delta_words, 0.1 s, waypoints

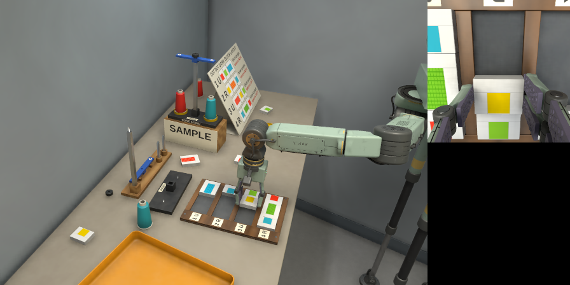R 137 819 949, 0 100 0, -95 0 31, 54. Base. Camera 859, 1 54 84, 100 -3 0

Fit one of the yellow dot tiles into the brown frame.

R right 1 down 6 away 1 tipaway 0 close 9
